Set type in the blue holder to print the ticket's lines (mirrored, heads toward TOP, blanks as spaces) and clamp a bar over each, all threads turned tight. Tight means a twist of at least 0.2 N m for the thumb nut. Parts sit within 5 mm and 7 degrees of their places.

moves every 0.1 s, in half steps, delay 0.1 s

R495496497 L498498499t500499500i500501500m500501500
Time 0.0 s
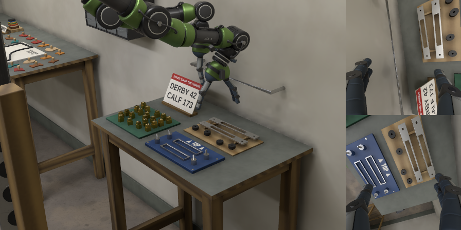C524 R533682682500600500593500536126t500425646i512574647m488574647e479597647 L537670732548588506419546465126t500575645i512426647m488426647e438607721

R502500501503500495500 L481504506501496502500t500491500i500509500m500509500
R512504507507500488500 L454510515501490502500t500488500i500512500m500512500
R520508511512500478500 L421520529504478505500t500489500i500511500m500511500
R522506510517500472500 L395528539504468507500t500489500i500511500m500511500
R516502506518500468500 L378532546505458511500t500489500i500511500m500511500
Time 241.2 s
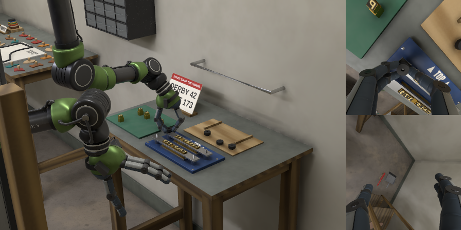C524 R476665510567574492574433491126t500425646i512574647m488574647e367623523 L488711691498600501594502465015t500517644i512483646m488487645e420631633

L502496501498664499500
L504496501498664499500t500480491
L504496499504662499500
L504496499509660495500
L503496497517658493500
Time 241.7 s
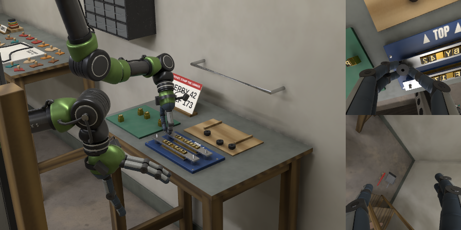C524 R476665510567574492574433492126t500425646i512574647m488574647e367623523 L488711691500600502512502401015t500517644i512483646m488486645e431629646

L503498495521658492500
L503496495516660497500
L505496496507662509500
L508496498499662519500
L510496497495660524500
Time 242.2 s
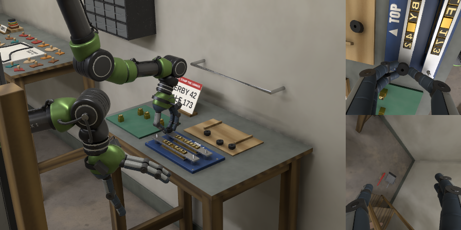C524 R476665510567574492574433492126t500425646i512574647m488574647e367623523 L487711692510599507420512442015t500517643i512483647m488486645e434629644

L507496496496660522500
L507498494498662515500
L502498493501662510500
L500498492502664506500
L500498492503664503500t500478491m500510496
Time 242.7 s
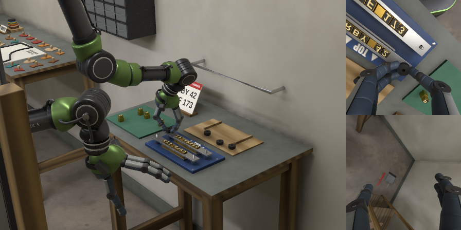C524 R477665510567574492574433492126t500425646i512574647m488574647e367623523 L489711692501600499415501553015t500519644i512485646m488488644e432630638

L498498492502664501500
L498498492502664499500
L496498495502662499500t500481493i500515494m500508497
L496498495503650497500t500492498i500507498m500503499
L497498497503634497500t500501500i500499500m500499500
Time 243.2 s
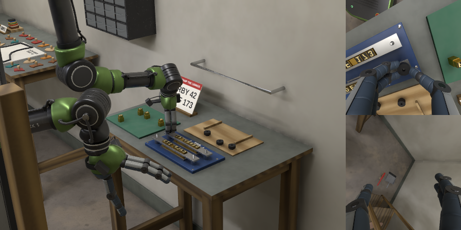C524 R477665510567574492574433491126t500425646i512574647m488574647e367623523 L489711692499600498497502600015t500519644i512485646m488488644e420632630

L497498497503618497500t500502500i500498500m500498500
L498498501505586496500t500502500i500497500m500497500
L499498502505552496500t500503500i500496500m500495500
hold
Lt500501499
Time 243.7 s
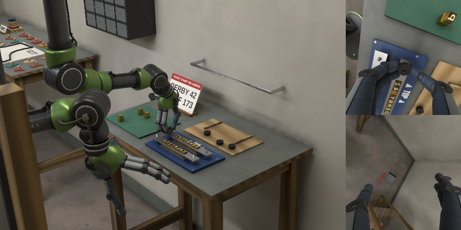C524 R476665510567574492574433491126t500425646i512574647m488574647e367623523 L489711691500600500566500575024t500523645i512481646m488484645e413632625

L500498500499502498500t500500499i500496500m500494501
Lt500501500i500496500m500494501
Lt500501501
Lm500496501
L498498499500498500500t500501501
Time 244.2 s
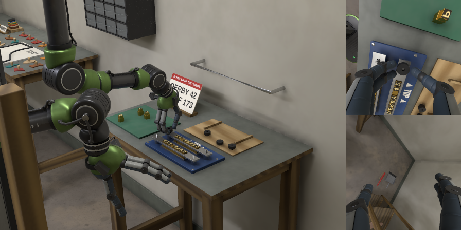C524 R476665510567574492574433491126t500425646i512574647m488574647e367623523 L489710691500600500568500574030t500525645i512477646m488478645e413632625

L498498499500474500500
L498498499498442501500
L498498501500412500500
L500496500500386500500
L501496502502366501500
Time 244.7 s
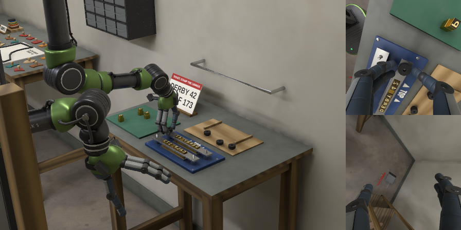C524 R476665510567574492574433491126t500425646i512574647m488574647e367623523 L488710691500600499543501590033t500526646i512476646m488476646e414632627

L501496504502350501500
L501496504504342501500
L501496504504340501500
L501496502502338501500
L500496500501338502500
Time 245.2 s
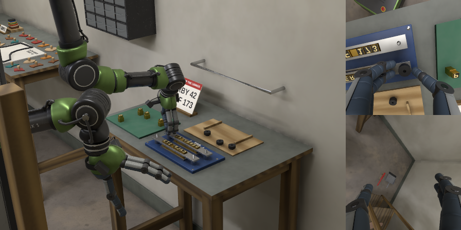C524 R477665510567574492574433491126t500425646i512574647m488574647e367623523 L489710691501600500446501584033t500526646i512476646m488476646e428631635

L498498501500338500500
L498498499500340494500
L495498497502342485500
L493496498502342479500
L493496496502342477500
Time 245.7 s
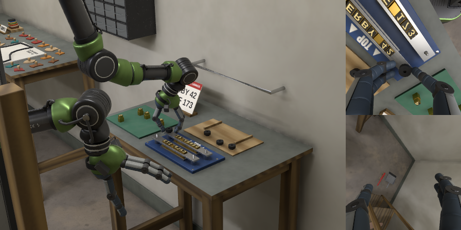C524 R477665510567574492574433491126t500425646i512574647m488574647e367623523 L489710691504600503400504502033t500526646i512476646m488476646e437628642

L493496498496342487500
L498498499489340497500
L500498500481342506500
L501498502476342511500
L500498500477342509500
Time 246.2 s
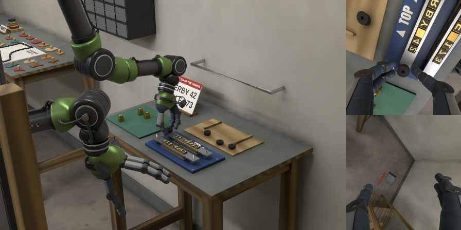C524 R476665510567574492574433491126t500425646i512574647m488574647e367623523 L489710691506599508451510414033t500526646i512476646m488476646e434628645

L500496500485340504500
L497496497492340500500
L496496495496338499500
L496496495499338498500
L497498497499338498500
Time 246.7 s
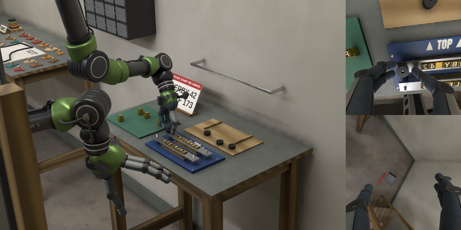C524 R477665510567574492574433491126t500425646i512574647m488574647e367623523 L489710692499600500562501422033t500526646i512476646m488476646e425631639

L497498497501338498500
L499498498501342498500t500496500i500504500m500503500
L499498498503354497500t500495500m500504500
L502498499503368497500t500495500i500504500
L502498499503388497500t500495500i500504500m500504500
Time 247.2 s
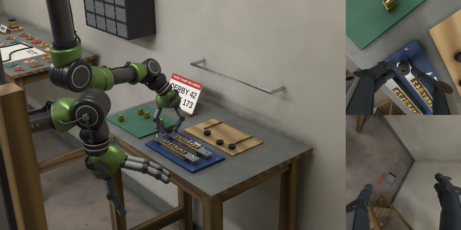C524 R476665510567574492574433491126t500425646i512574647m488574647e367623523 L488710691498600499599502516026t500522646i512479646m488478646e415632627

L504498501503424495500t500499500i500504500m500504500
Li500504500m500504500
L500498500501482498500t500497499i500499500m500499500
Lt500491497i500505498m500504499
Lt500485494i500509496m500508497
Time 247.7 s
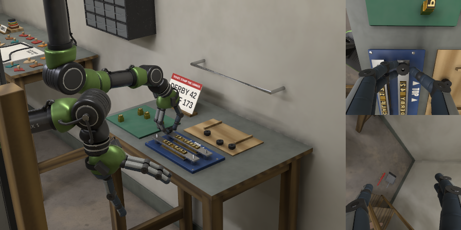C524 R476665510567574492574433491126t500425646i512574647m488574647e367623523 L489710691500600500584500555021t500520646i512482647m488482646e413632625

Lt500488496i500508497m500507498
Lt500488496i500509497m500506498
L498498499500508500500t500485494i500512496m500508497
L497498497500538500500t500484494i500513496m500509497
L497498497500568500500t500482492i500514495m500511496
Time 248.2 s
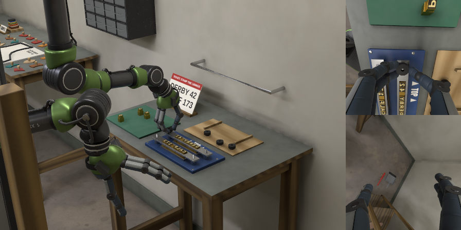C524 R477665510567574492574433491126t500425646i512574647m488574647e367623523 L489710691500600500584500554017t500518645i512483646m488485645e413632625

L498498499500600500500t500479490i500517493m500512495
L498498499500626500500t500478490m500512495
L498498499499644498500t500479491i500516494m500511496
L498498499499654496500
L500498500499660496500
